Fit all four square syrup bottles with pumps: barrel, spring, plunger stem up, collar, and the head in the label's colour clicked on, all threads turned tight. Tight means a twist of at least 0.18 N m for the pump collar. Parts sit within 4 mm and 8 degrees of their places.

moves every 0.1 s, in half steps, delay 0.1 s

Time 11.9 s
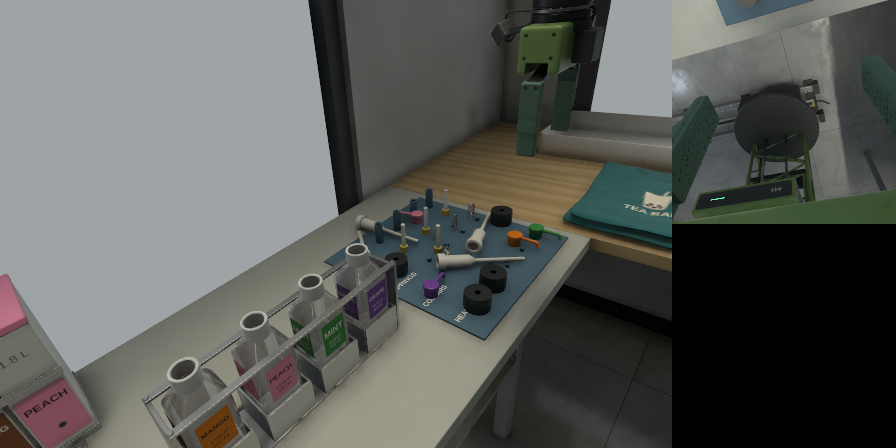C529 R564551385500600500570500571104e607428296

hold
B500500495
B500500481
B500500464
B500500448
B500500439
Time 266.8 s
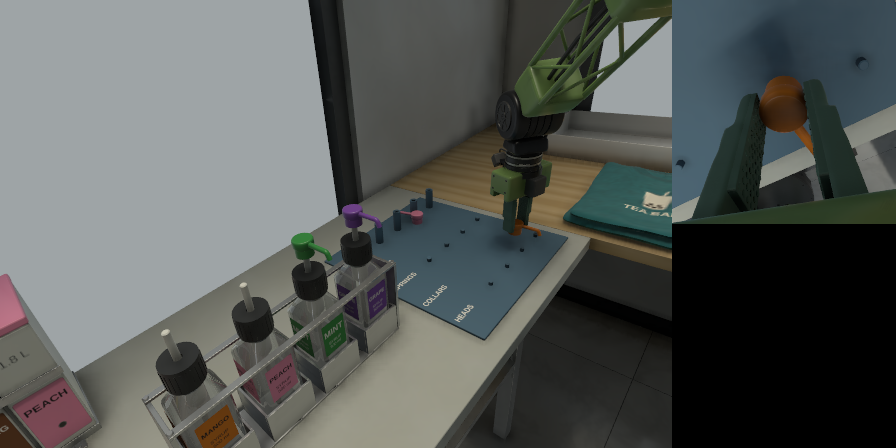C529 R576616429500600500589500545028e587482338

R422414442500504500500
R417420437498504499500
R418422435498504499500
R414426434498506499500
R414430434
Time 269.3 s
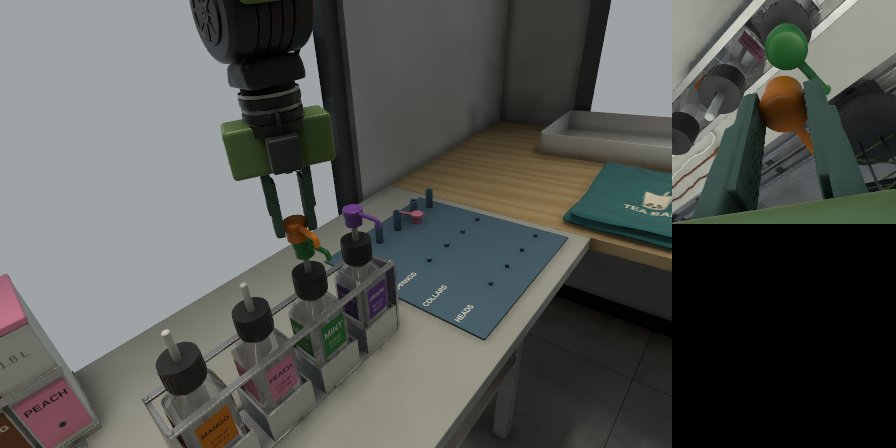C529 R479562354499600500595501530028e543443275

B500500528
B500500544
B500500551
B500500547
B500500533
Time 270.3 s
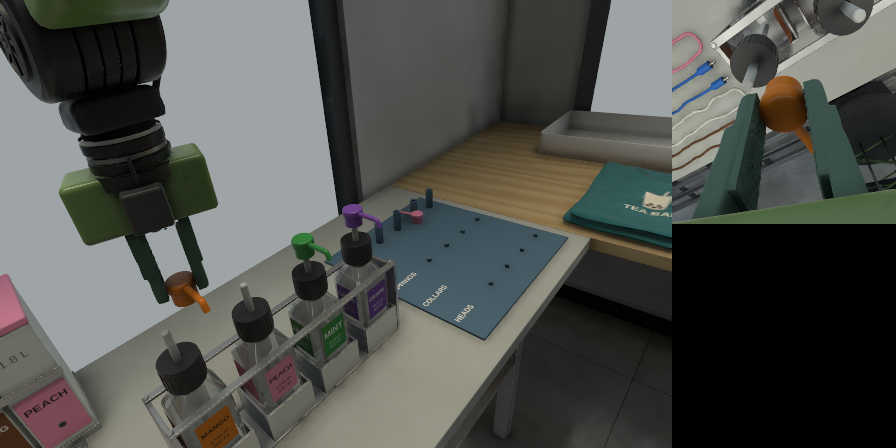C529 R452562329500600500589501546028e529443263

R496502499
R480508489
R466516481
R466526481
R476532490
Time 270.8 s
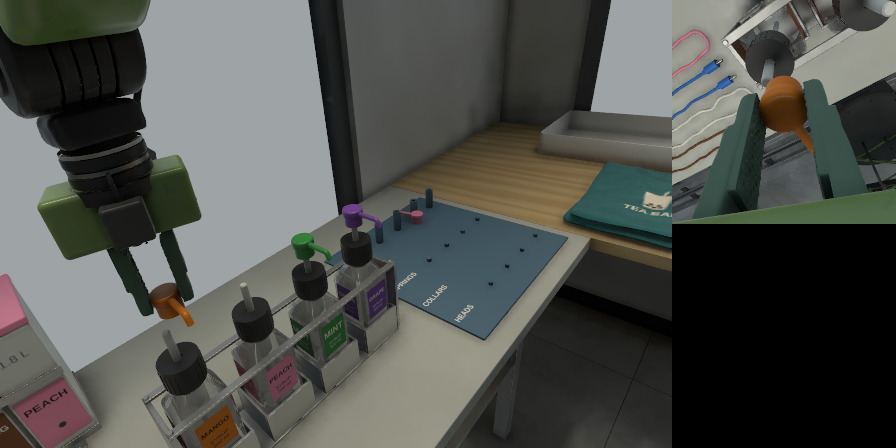C529 R447564327500600500589500546028e526444262

R487530495
R495524497
R501522498
R500522500
R500526500
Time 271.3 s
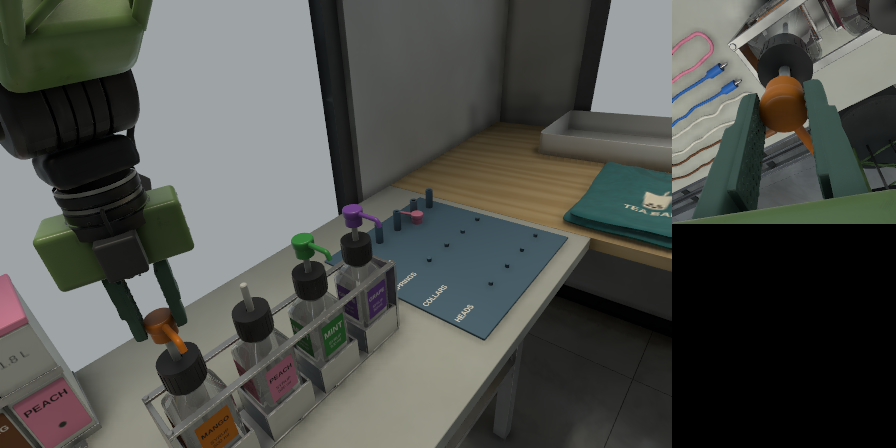C529 R445571325499600500589501546028e522447263

R500528500
R500528500
R500524500
R500510500
R500502500
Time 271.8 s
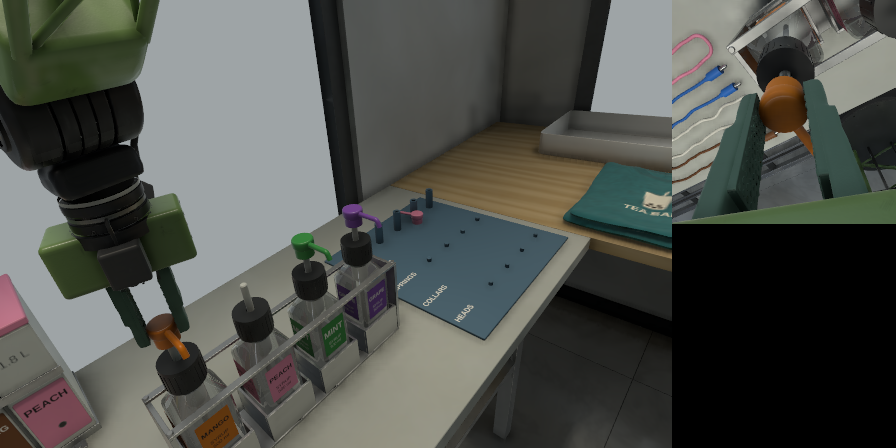C529 R445572326499600500589501546027e521448264

hold
hold
R500502500500500500515
hold
hold
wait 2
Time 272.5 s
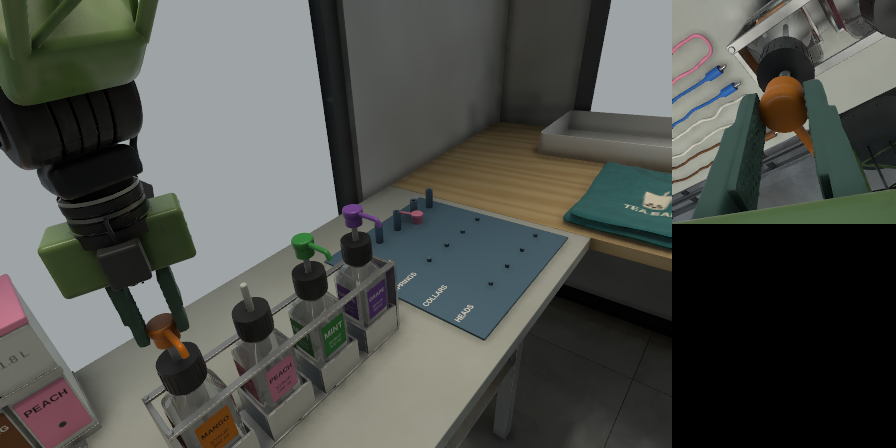C529 R445572326500600500589500546028e522448264

hold
hold
hold
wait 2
R503474503
R508448510500498500500
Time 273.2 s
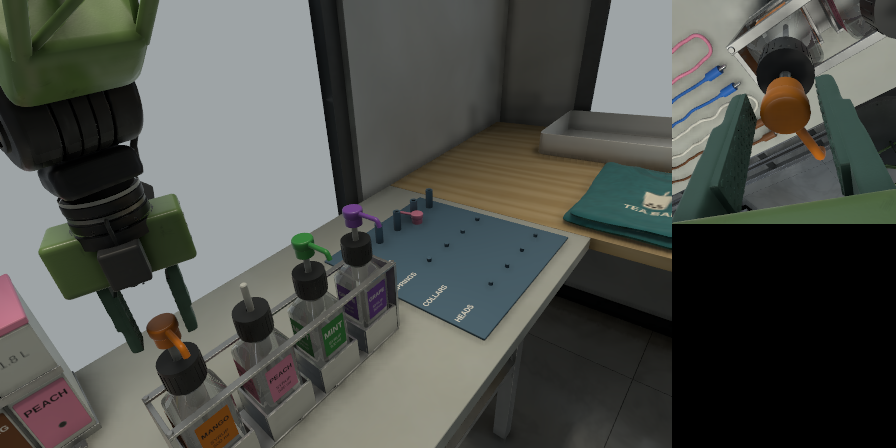C529 R445572326500600500589500546043e521448264

R525436538
R544446569500496500503
R561464592
R565480600500496500500
R566502602501494498500
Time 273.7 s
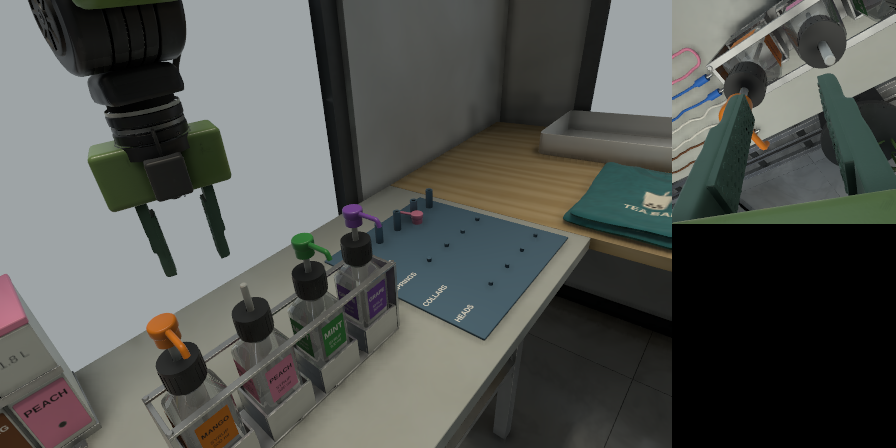C529 R455559341499600500588501548046e529445267

R568510603500494500500
R566518602500496500500
R566524604500496500500
R564528602502496499500
R567530600502496499500
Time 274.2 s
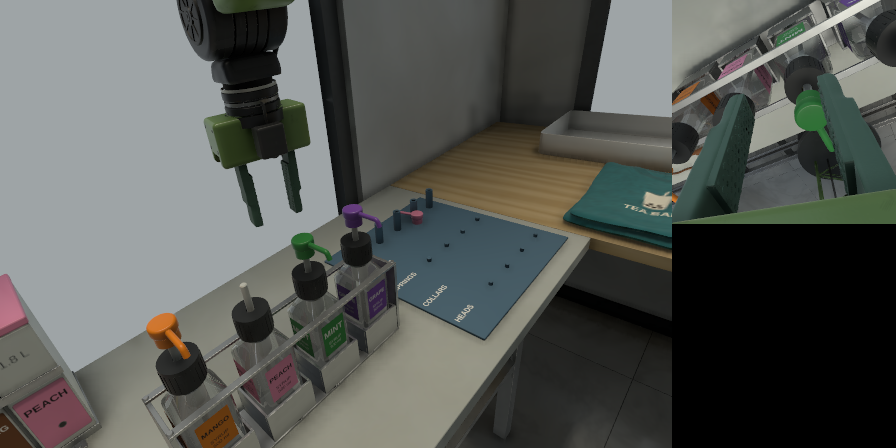C529 R471562366499600499585501552046e536450283

R565534598500496500500
R565538598500496500500
R563540599502494501500
R563542597
R563544597500496500500
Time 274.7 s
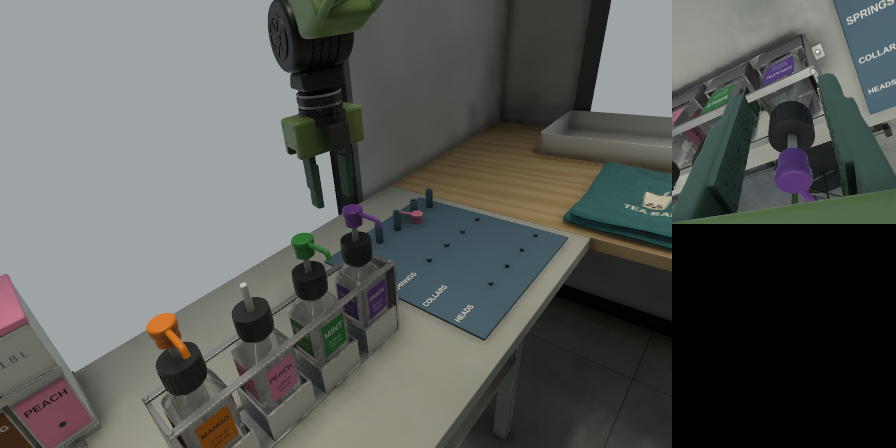C529 R490572395499600499583501556046e541460302

R562544597501496498500
R562546597502494499500
R562548595502494501500
R562548595
R562552595500496500500
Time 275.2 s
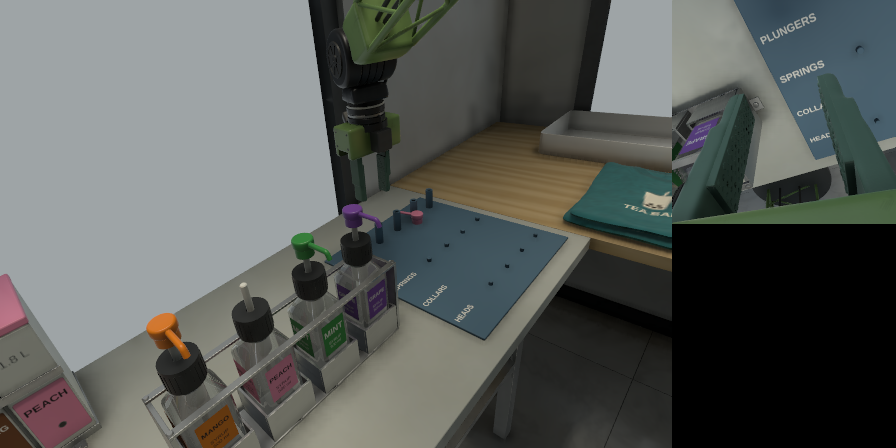C529 R507585421500600499580501560046e548475321

R562552595
R560554594502496501500
R559554592502494501500
R561554590502494499500
R558556587
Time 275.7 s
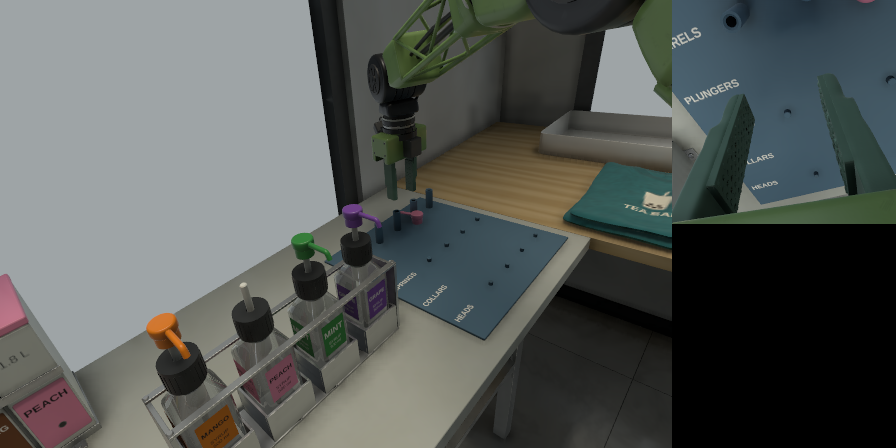C529 R523598446500600499578501563046e555496340

R552554580500496500500
R538542562
R526530542502498501500
R511512520
hold
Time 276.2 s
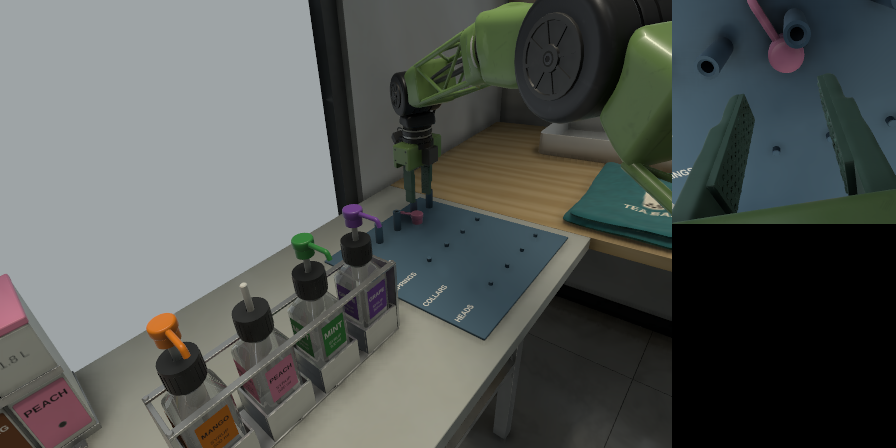C529 R533609463500600500576500565046e561518354

R500502500
hold
R500504500
R497522505
R491542512
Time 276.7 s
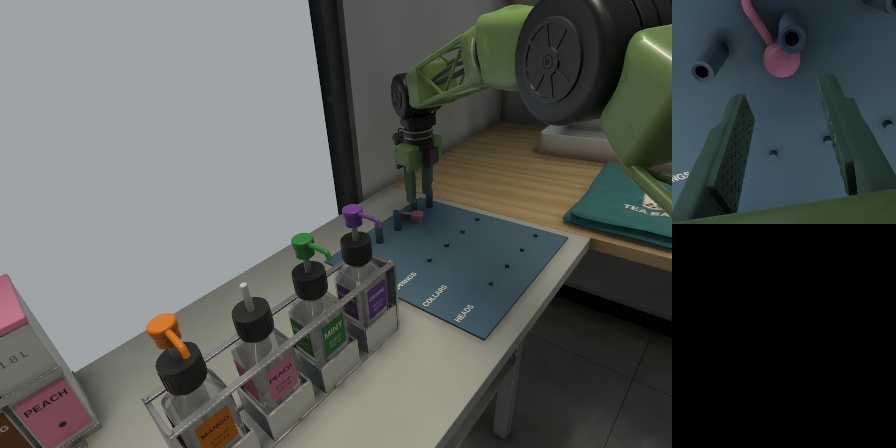C529 R533610463500600500576500565046e561518354

R491556510
R497556505
R499548502
R499540502
R498520499
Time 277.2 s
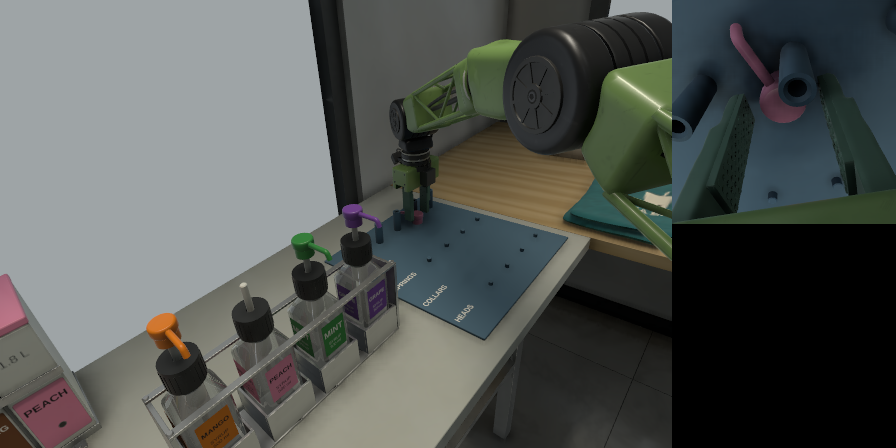C529 R532624465500600500576500565046e560527357

R500508500
hold
R500500500500500500474
hold
hold
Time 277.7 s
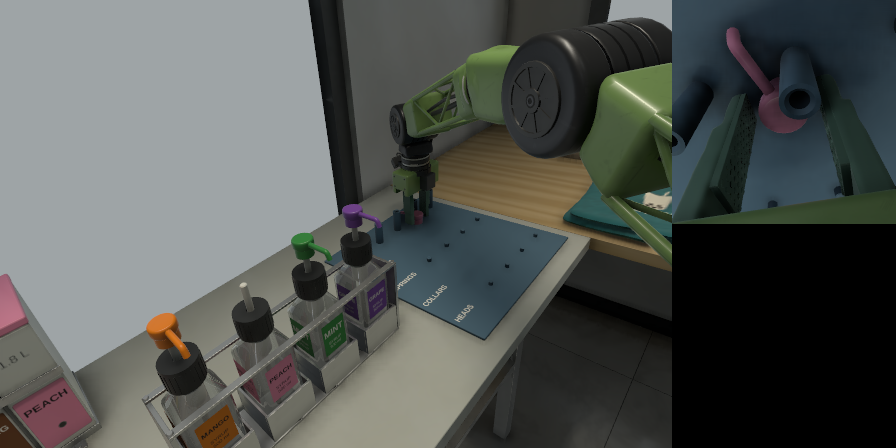C529 R532626465500600500576500565043e560528358

hold
hold
hold
hold
hold
R500472500
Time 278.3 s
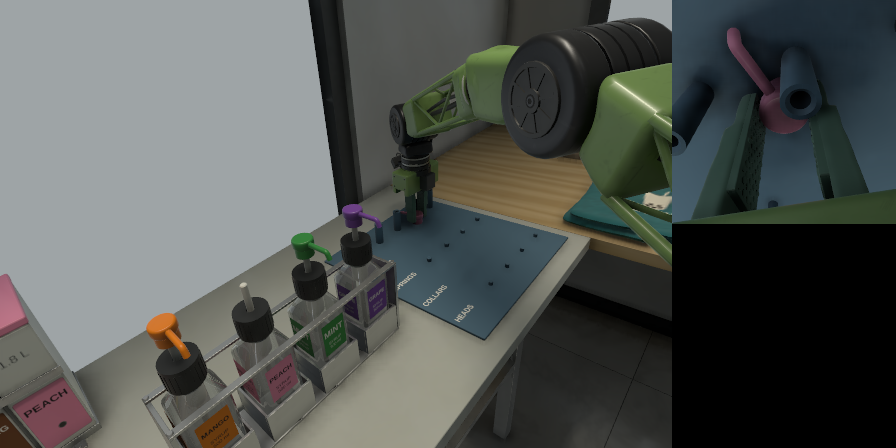C529 R532626465500600500576500565028e560528358

R501442498500498500500
R495416488500488500500
R486410476500474500500
R472406449500454500500
R462410426498436499500
